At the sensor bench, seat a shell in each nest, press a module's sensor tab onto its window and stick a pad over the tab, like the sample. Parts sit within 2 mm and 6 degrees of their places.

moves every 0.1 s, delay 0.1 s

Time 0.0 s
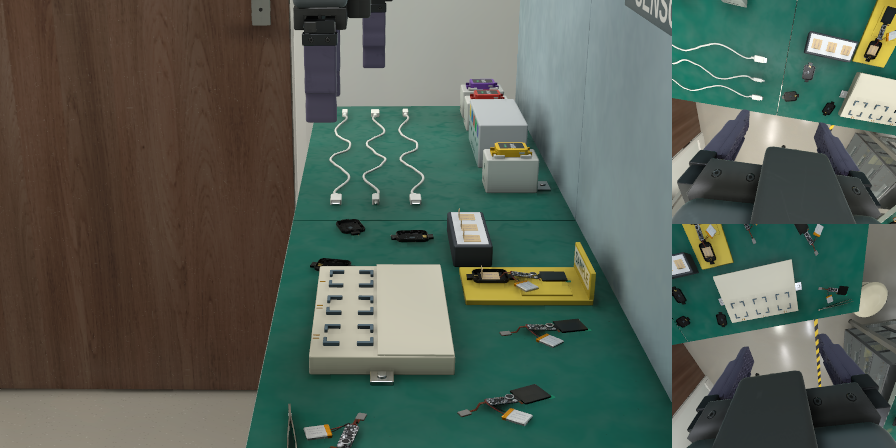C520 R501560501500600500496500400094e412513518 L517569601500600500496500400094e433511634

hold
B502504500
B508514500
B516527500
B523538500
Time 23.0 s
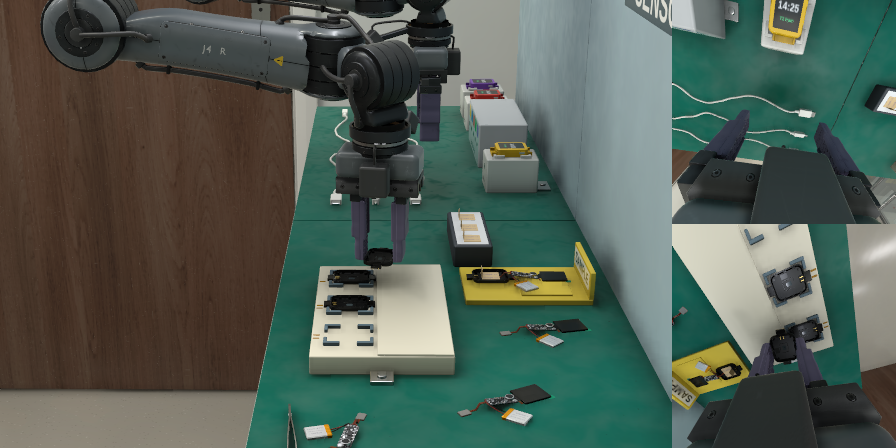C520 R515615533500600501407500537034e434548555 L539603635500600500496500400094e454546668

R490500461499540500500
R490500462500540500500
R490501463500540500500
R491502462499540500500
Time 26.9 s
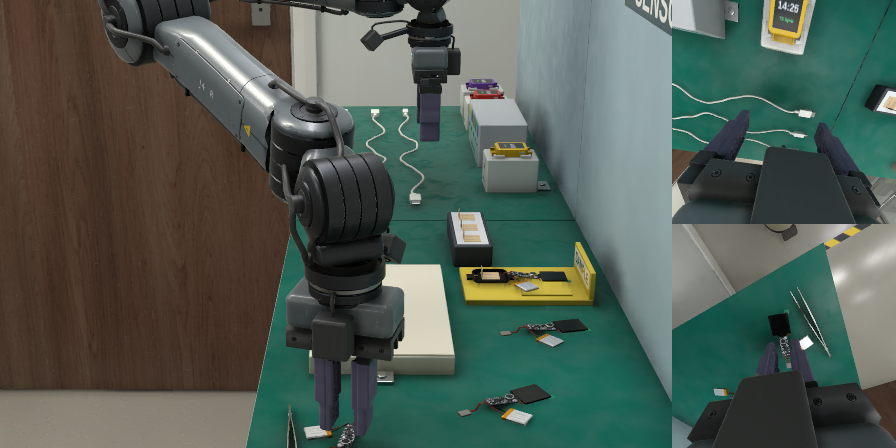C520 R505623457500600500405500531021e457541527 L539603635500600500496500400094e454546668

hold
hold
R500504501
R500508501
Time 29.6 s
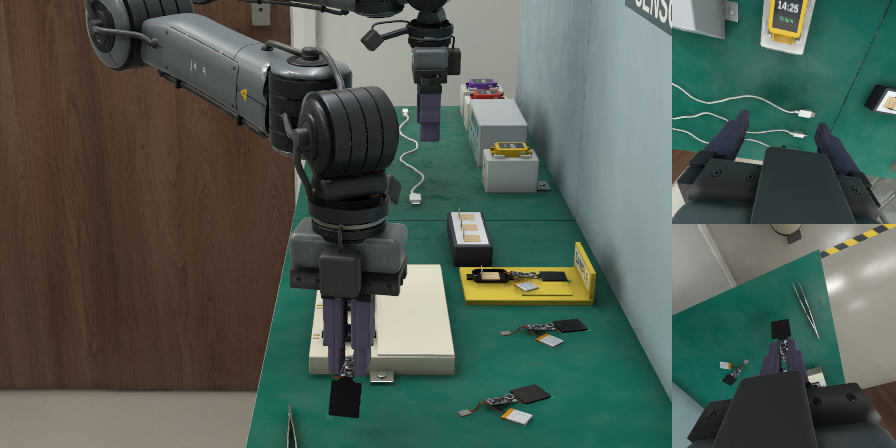C520 R507606463500600499401500510012e449545534 L539603635500600500496500400094e454546668

R514495553501463500500
R515498554501462500500
R515500555501462500500
R515501555500462500500
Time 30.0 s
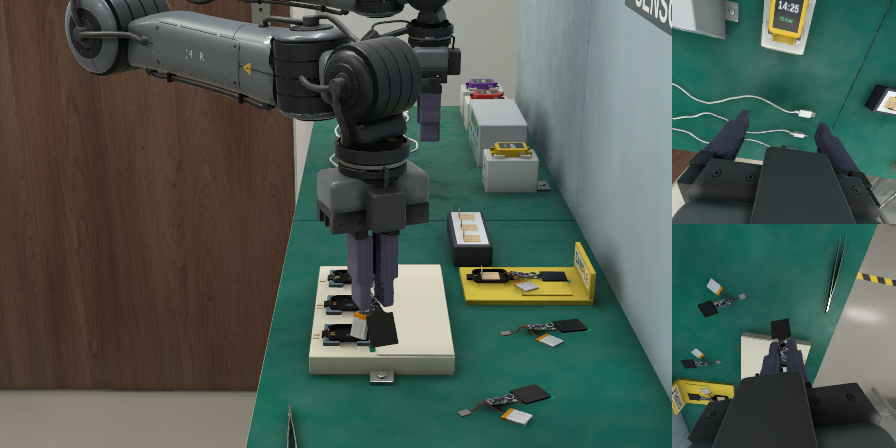C520 R515604490500600500414500449012e442547544 L539603635500600500496500400094e454546668

R514501554500462500500
R514500553501462500500
R515501553501462500500
R516503554501462500500
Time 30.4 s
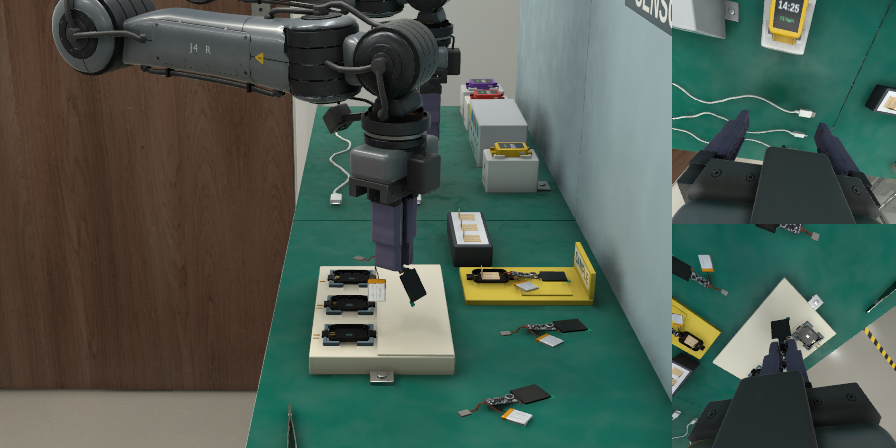C520 R521604514500600500458500409012e438548549 L539603635500600500496500400094e454546668

R513506551500465500500
R504516538500476500500
R495524524501487500500
R490522516501495500500
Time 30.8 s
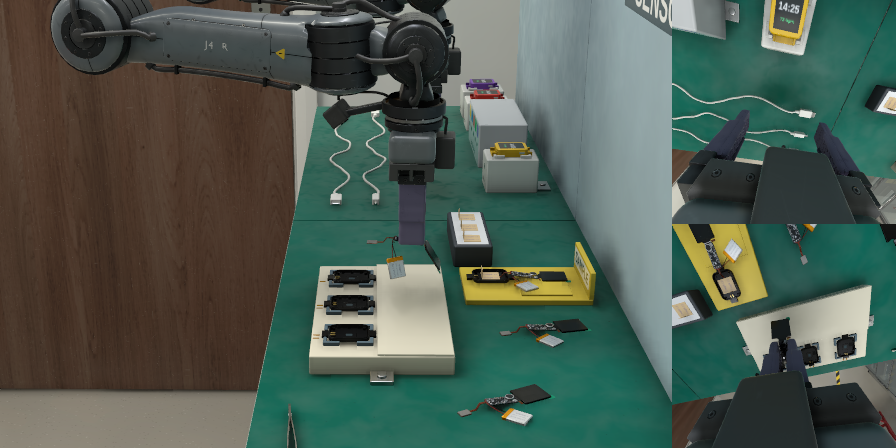C520 R524610531499600500495500400012e436548550 L539603635500600500496500400094e454546668

R490516513
R490513511
R492512508
R496510504
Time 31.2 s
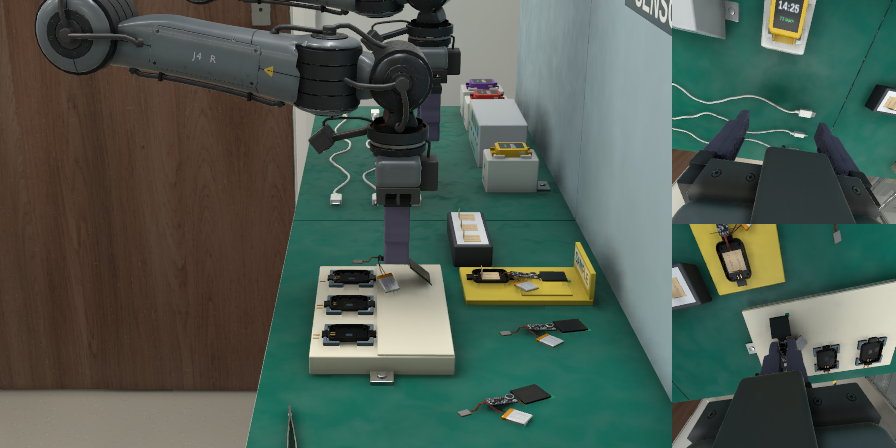C520 R520616536500600500496500400012e432548550 L539603635500600500496500400094e454546668

R499507501
R500505500
R500503500
R501501500
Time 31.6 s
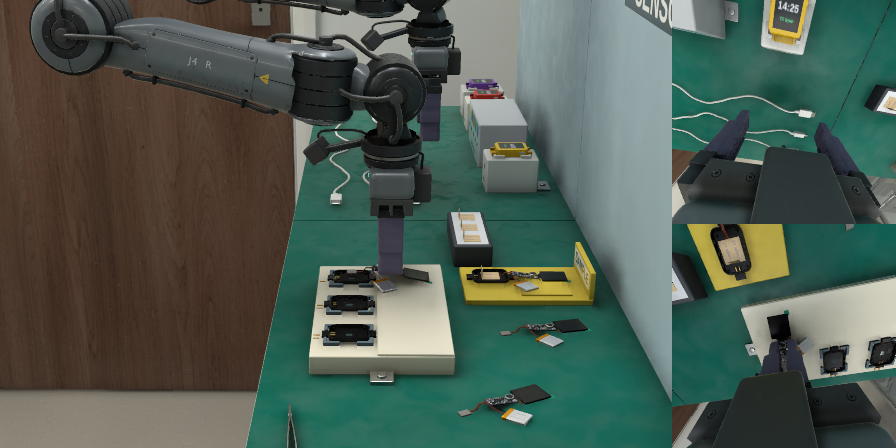C520 R519619537500600500496500400012e432548549 L539603635500600500496500400094e454546668

hold
R500500500
hold
hold
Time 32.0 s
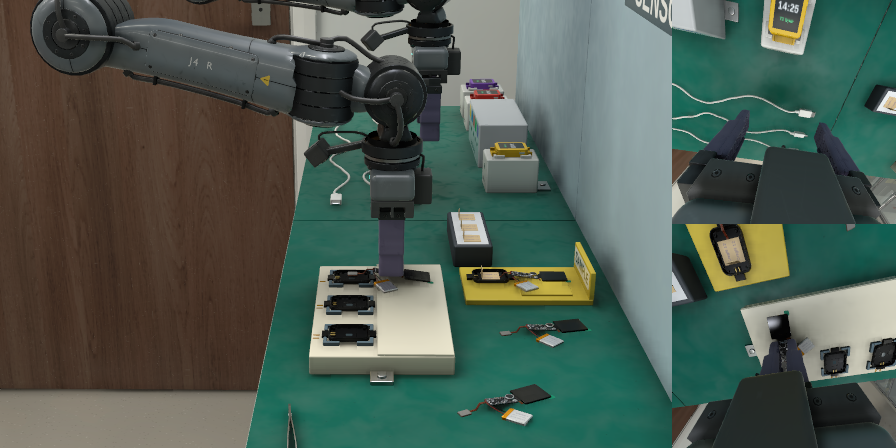C520 R519619537500600500496500400012e432548549 L539603635500600500496500400094e454546668

hold
R500501500
R500503500
R500503500
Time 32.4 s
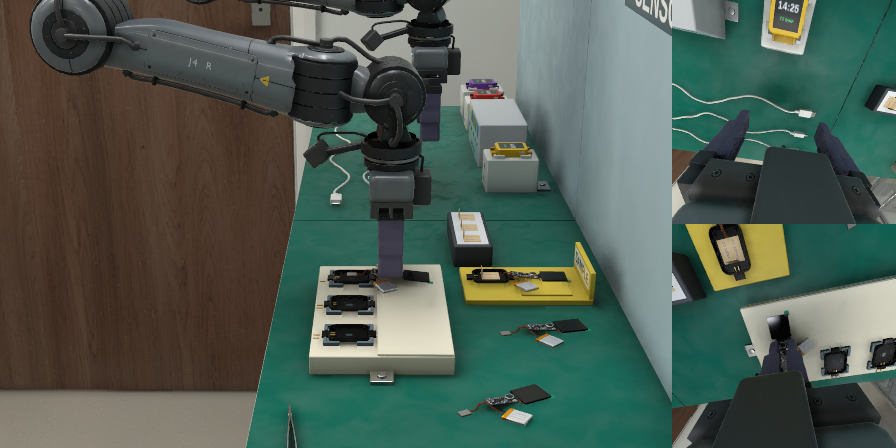C520 R519620537500600500496500400012e432548549 L539603635500600500496500400094e454546668

R500502500500500500510
R500501500500500500504
hold
hold
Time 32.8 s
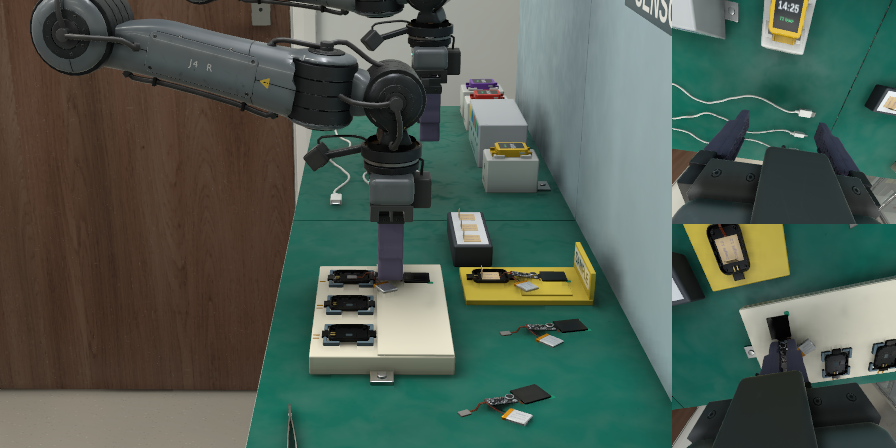C520 R520621537500600500496500400022e432548549 L539603635500600500496500400094e454546668

hold
hold
hold
hold
R500496500
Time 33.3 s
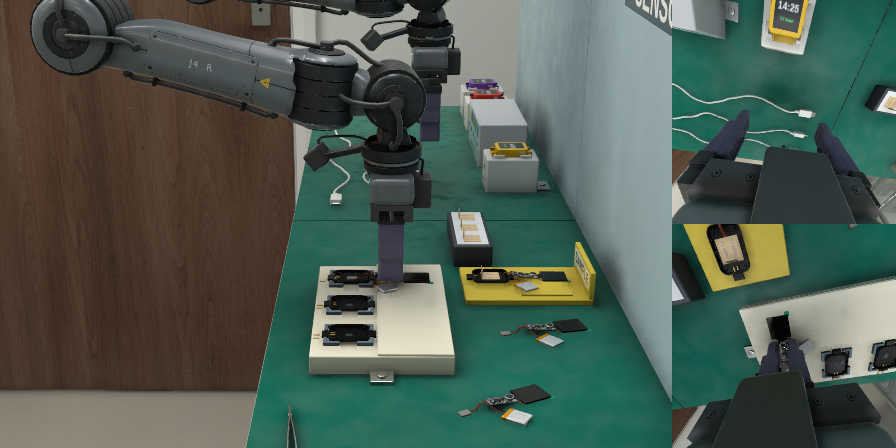C520 R520621537500600500496500400016e432548549 L539603635500600500496500400094e454546668

R498493500500500500484
R493495501
R486498501
R479500501
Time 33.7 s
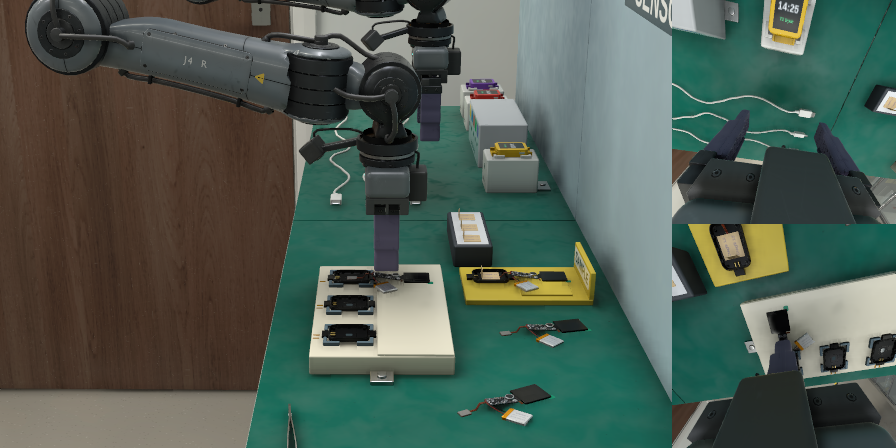C520 R516618537500600500496500400000e429548550 L539603635500600500496500400094e454546668

R476500500
R480501500
R488503500
R495505500
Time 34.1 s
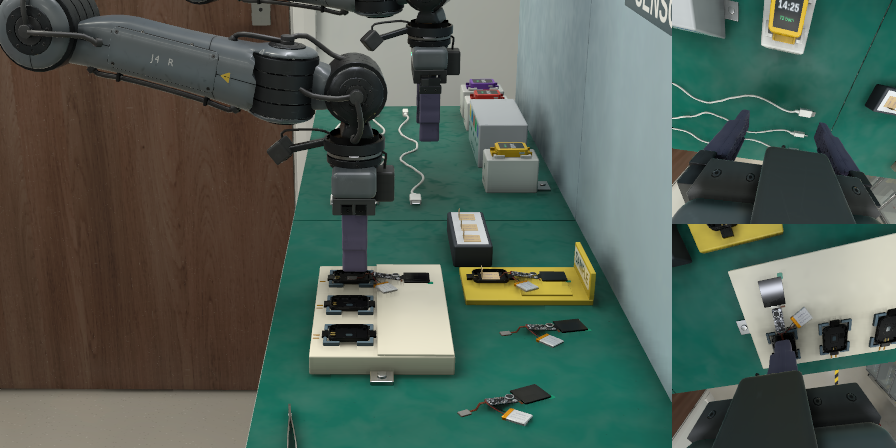C520 R508619537500600500496500400000e421547552 L539603635500600500496500400094e454546668

R499506500
R499507500
R500506500
R500503500
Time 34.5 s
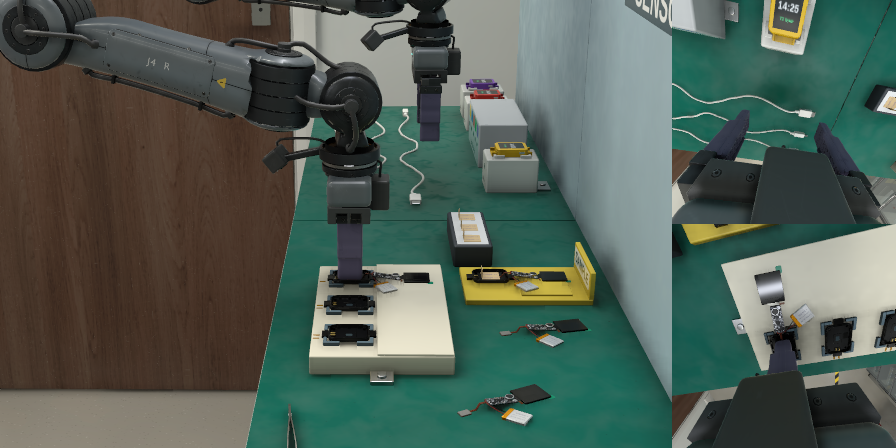C520 R508621537500600500496500400000e421547551 L539603635500600500496500400094e454546668

R500503500
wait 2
R500496500
R503490499500499500521
R515490494500498500500
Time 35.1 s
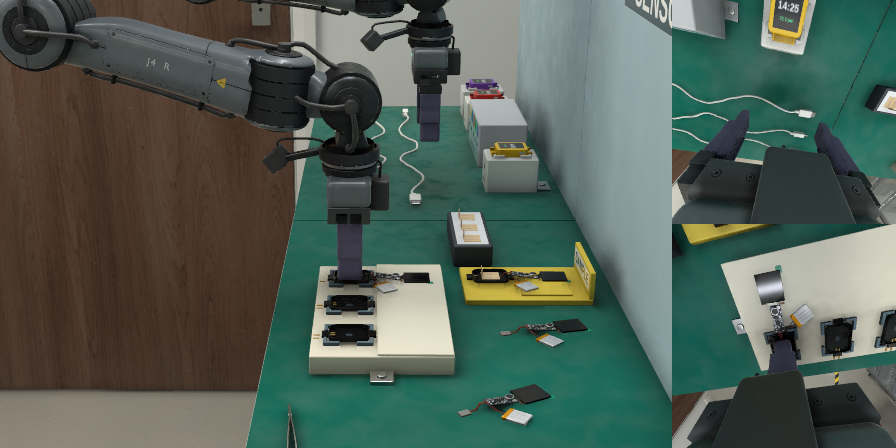C520 R508620537500600500496500400000e421547551 L539604635500600500496500400094e454546668

R529494488500496500500
R541496482500495500500
R547498479500495500500
R548499479500494500500
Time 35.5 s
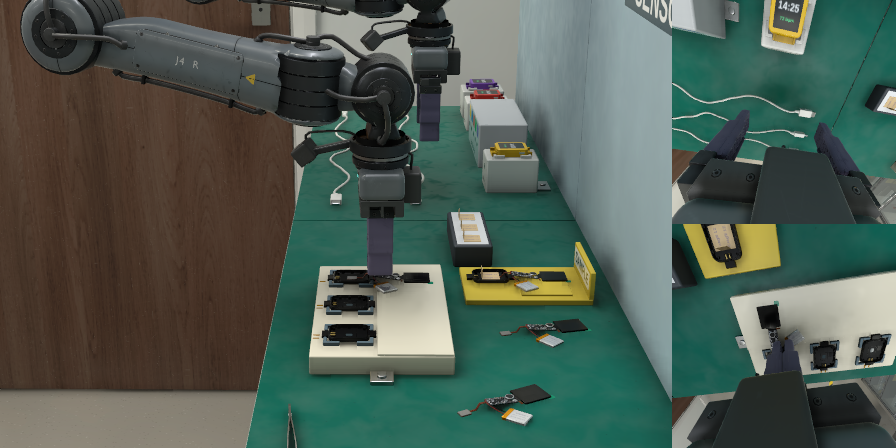C520 R524618530500600500503500400021e438548548 L539603635500600500496500400094e454546668

R548500479500494500500
R548500479500494500500e551487478
R548500479500494499500
R548502479500494499500
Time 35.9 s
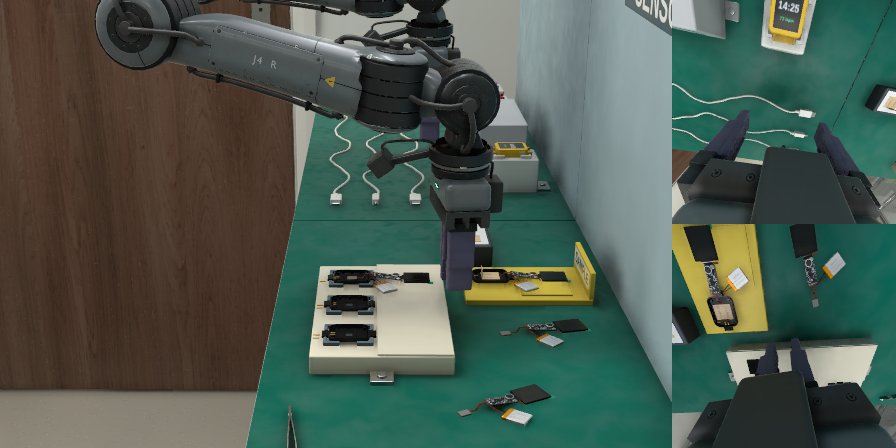C520 R543618521499600500512500401021e461542539 L539603635500600500496500400094e454546668

R545506482500494500500
R534510486500496500500
R521513490500498500500
R508512496
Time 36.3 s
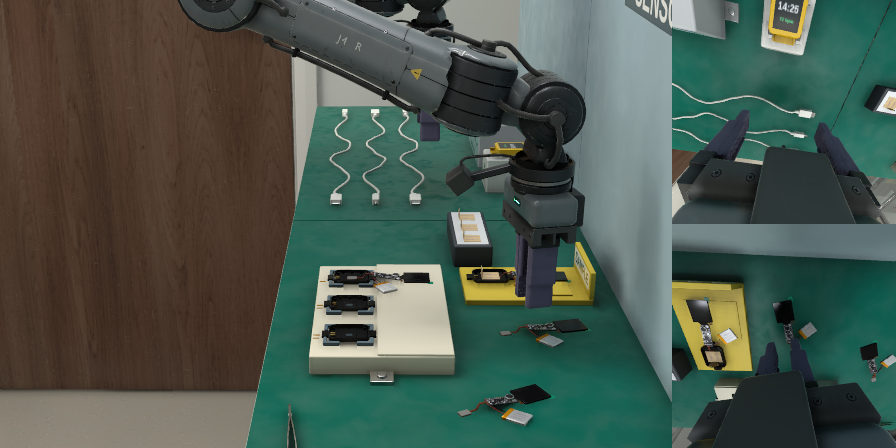C520 R561621514500600500519501402021e482529531 L539603635500600500496500400094e454546668

R501506499
R498503500
hold
hold
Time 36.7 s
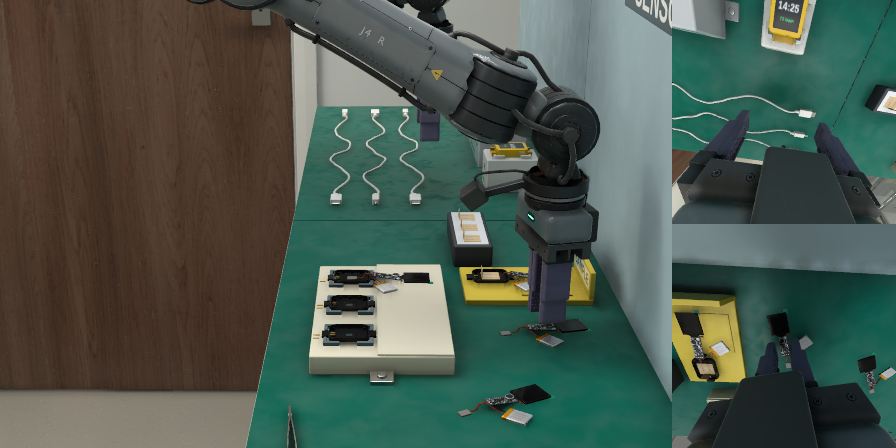C520 R562623513500600500519500402021e483528531 L539603635500600500496500400094e454546668

hold
R500505501
R500509502
R501507501
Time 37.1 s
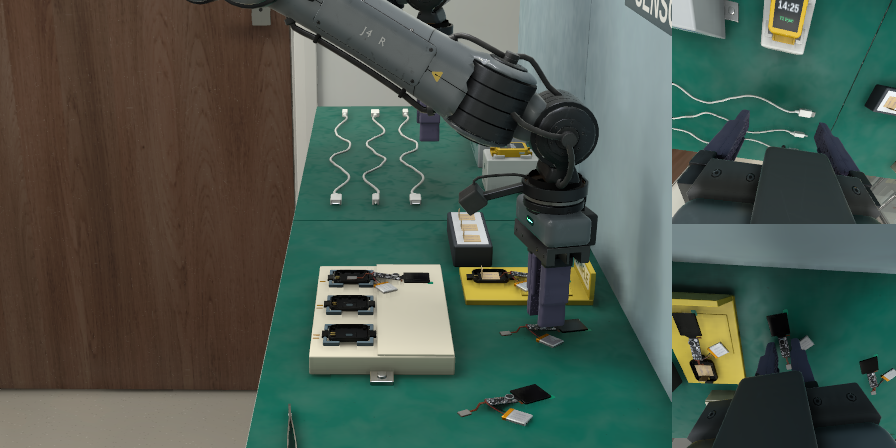C520 R562625513499600500519500402021e485527531 L539603635500600500496500400094e454546668

R500505500
hold
hold
hold
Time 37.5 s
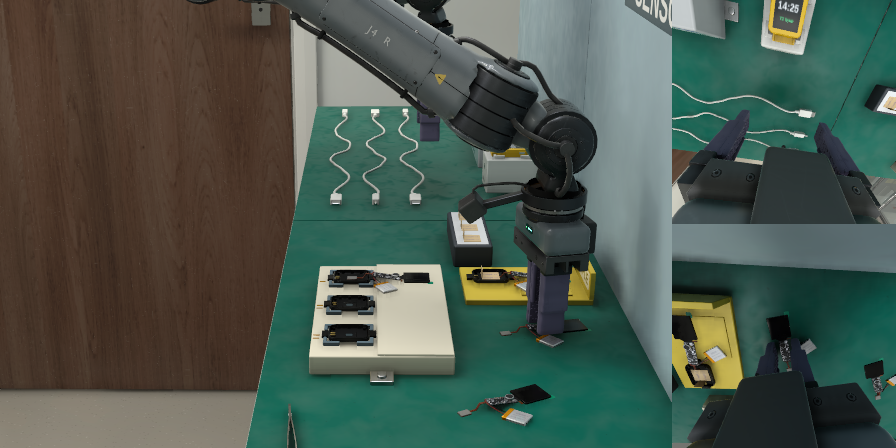C520 R562627513500600500519500402021e486526531 L539603635500600500496500400094e454546668

hold
R500500500500500500486
hold
hold
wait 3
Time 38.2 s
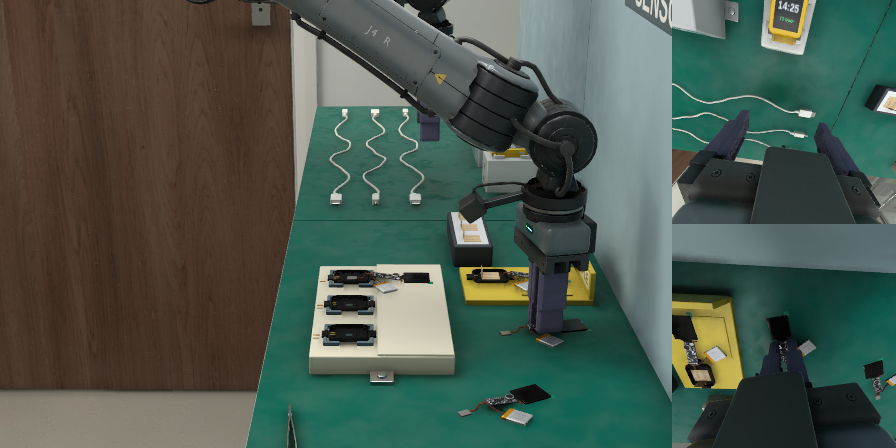C520 R562627513500600500519500402012e486526531 L539603635500600500496500400094e454546668

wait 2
R501495500
R501489500
R500484500
R499480500
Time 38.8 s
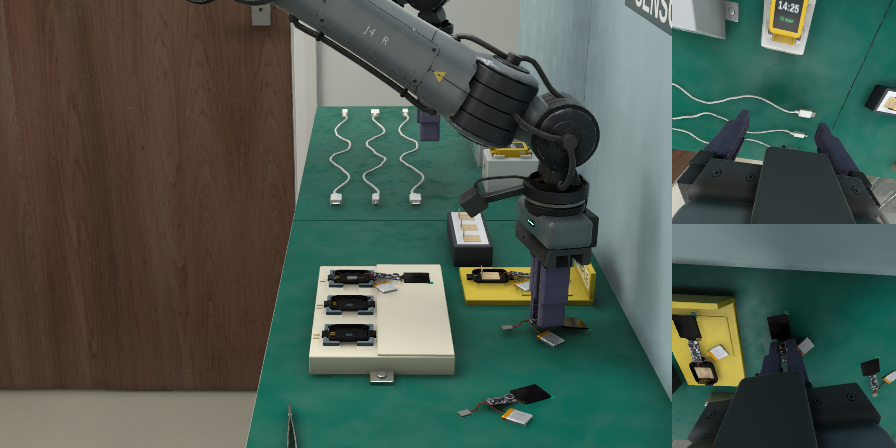C520 R562623513500600500519500402012e483529531 L539603635500600500496500400094e454546668

R500472500
R497467500500501500500
R479475499500504500500
R459488497500508500500
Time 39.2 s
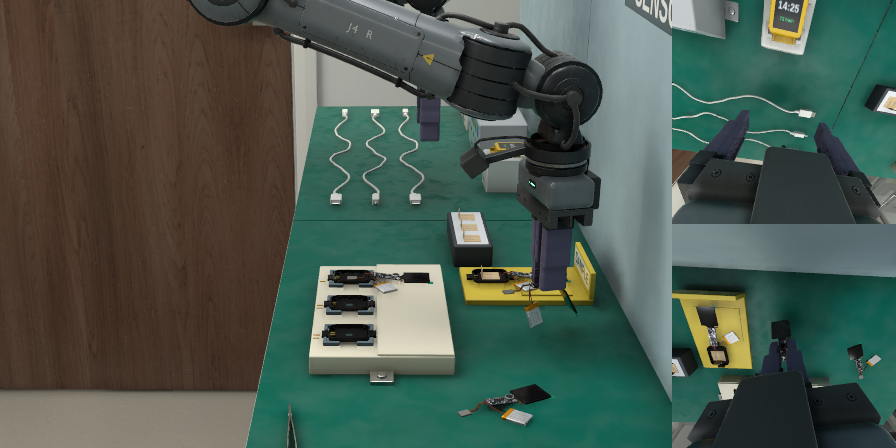C520 R559610513500600500517500401012e473536534 L539603635500600500496500400094e454546668

R447497495500509501500
R446500495500509501500
R448501495500510500500
R449503497500509500500
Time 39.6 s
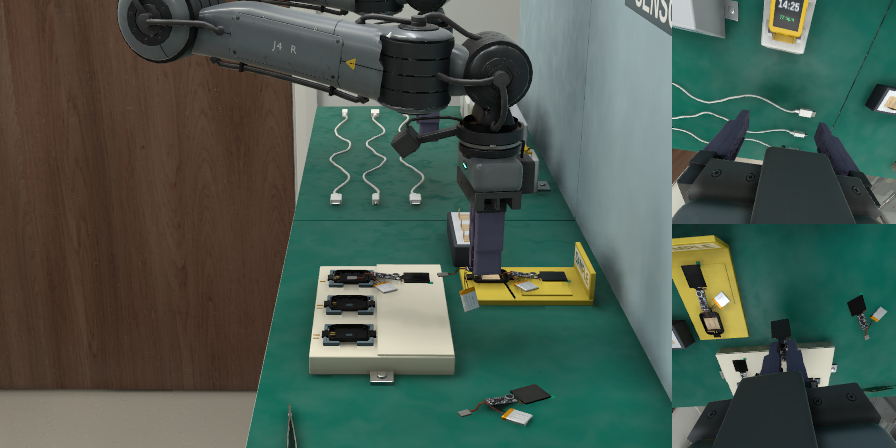C520 R538608511500600500504500400012e452545542 L539603635500600500496500400094e454546668

R459507503500506501500
R472512510500503501500
R484513513
R488513512
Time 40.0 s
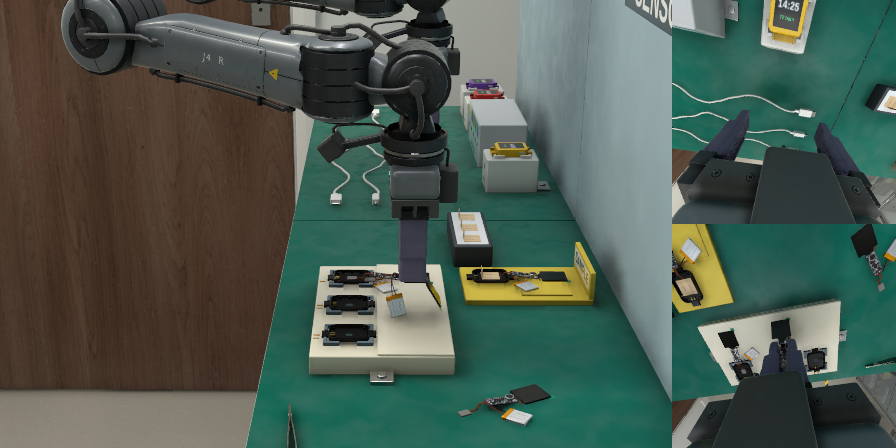C520 R522613514500600500496500400012e439547547 L539603635500600500496500400094e454546668

R491512510
R493511508
R497509505
R499508501
